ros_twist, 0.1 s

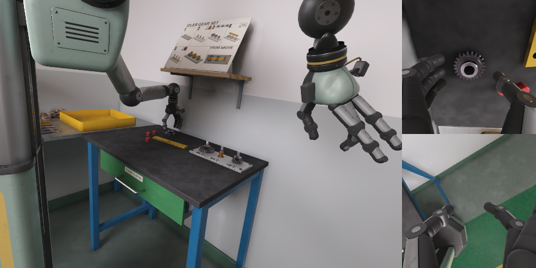R 478 -425 1066, 42 -3 -91, -9 -100 -1, 50, tips 0 -35 145, 23 102 129, 0 33 147, -23 103 129. L 537 539 843, 2 0 -100, -94 -33 -1, 80, tips 0 50 145, 23 -47 147, 0 -48 146, -23 -47 147. Base. Camera 36 -644 1153, 51 82 -25, 86 -49 11

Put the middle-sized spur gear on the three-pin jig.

right_twist: {linear: {x: 0.000, y: 0.000, z: 0.000}, angular: {x: 0.00, y: 0.00, z: 0.00}}
right_gripper: {position: 0.050}
right_thumb: {thumb_x: 0.000, thumb_y: 0.000, thumb_z: 0.000}
right_index: {index_x: 0.000, index_y: 0.000, index_z: 0.000}
right_middle: {middle_x: 0.000, middle_y: 0.000, middle_z: 0.000}
right_ring: {ring_x: 0.000, ring_y: 0.000, ring_z: 0.000}
left_twist: {linear: {x: -0.003, y: 0.009, z: -0.022}, angular: {x: 0.00, y: 0.00, z: 0.00}}
left_gripper: {position: 0.075}
left_thumb: {thumb_x: 0.000, thumb_y: 0.000, thumb_z: 0.000}
left_index: {index_x: 0.000, index_y: 0.000, index_z: 0.000}
left_middle: {middle_x: 0.000, middle_y: 0.000, middle_z: 0.000}
left_ring: {ring_x: 0.000, ring_y: 0.000, ring_z: 0.000}
cmd_vel: {linear: {x: 0.000, y: 0.000}, angular: {z: 0.00}}
